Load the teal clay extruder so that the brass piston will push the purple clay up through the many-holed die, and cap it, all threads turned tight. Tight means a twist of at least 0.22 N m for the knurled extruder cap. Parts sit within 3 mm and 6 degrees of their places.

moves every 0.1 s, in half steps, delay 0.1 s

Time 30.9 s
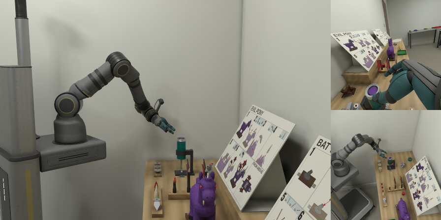C509 R507586638581557489487500401032t513508605i513571606m506536562e450510616

R500494482501462508500t500501500i500501500m499500500
R511492476499456508500t500497500i500501500m500500501e464458454
R519492474499454508500
R525494471497454510500
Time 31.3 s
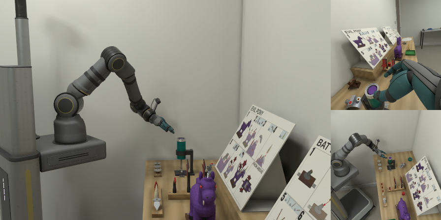C509 R507585637580560505506500400028t513512605i513569606m505536562e445503610

R527494471497454510500
R527498471497454508500
R525502471497452508500
R521506473497452508500
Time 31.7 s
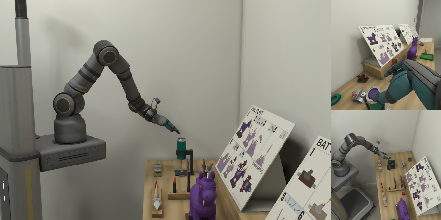C509 R511584633572564524532500405031t513509605i513570606m506536563e438497604

R515510476495452509500
R506518479495454509500
R494524483495454509500
R482532486495454507500e493502459
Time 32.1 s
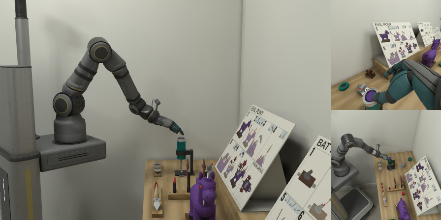C509 R513586629560568541556500417031t513509605i513570606m506536563e433495599

R473538489495454507500
R463546494495454507500
R455552497493452507500
R448558502493452505500
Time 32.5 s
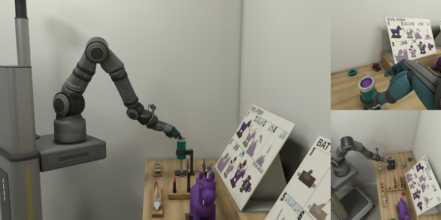C509 R509592628545572552576500435031t513509605i513570606m506536563e433495592

R444562507493452505500
R441568513493454505500
R442570519492454503500
R446572523492458503500
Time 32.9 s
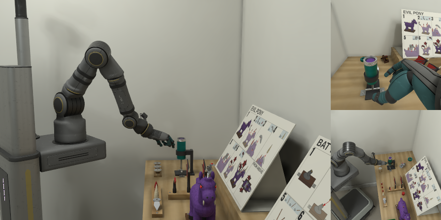C509 R500603628528576559590500457031t513509605i513570606m506536563e435500583

R455570526494460503500
R465564528494466503500
R475558529496472502500
R485548526496478500500e531546488
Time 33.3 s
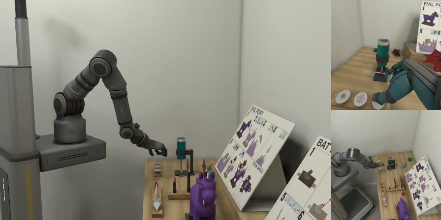C509 R491614633513578561598500479031t513509605i513570606m506536563e441509577

R493538523496484500500e525538493
R498522514498490500500
hold
R500504504
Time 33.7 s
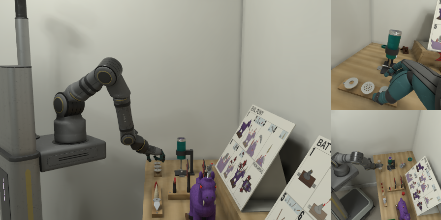C509 R489621636506580560599500489031t513509605i513570606m506536563e446516576

hold
hold
hold
hold
R502498500
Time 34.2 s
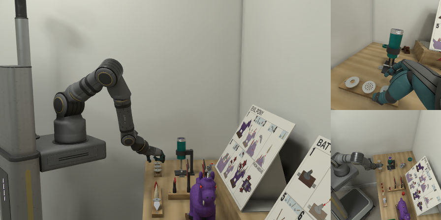C509 R489622637506580560600500490031t513509605i513570606m506536563e446517575

R502498502
R504498502
R502498502
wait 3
R502516516
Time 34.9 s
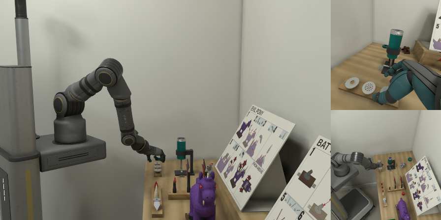C509 R489621637506580560600500490031t513509605i513570606m506536563e446516576

R502534532
R503544544
R503544544498500500500
R502536536
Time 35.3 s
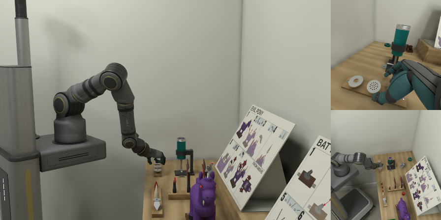C509 R489626642506580560600500490031t513509605i513570606m506536563e450521578

R501528526
R502518516
R501508508
hold
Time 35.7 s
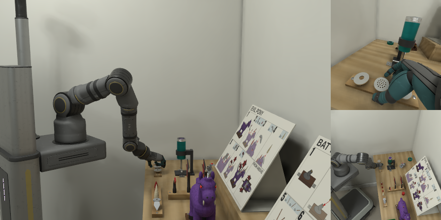C509 R490631646506580560600500490031t513509605i513570606m506536563e455526582

hold
Rt500503500i500498500
Rt500505500i500493500
Rt500505500i500491500
Rt500505500i500495500
Rt500504500i500496500
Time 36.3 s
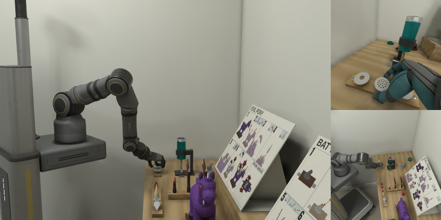C509 R490631646506580560600500490025t513513605i513564606m506536563e455526582

Rt500504500
Rt500501500i500496499
Rt500502500i500495499m500500498
R500496500t500504499i501493499
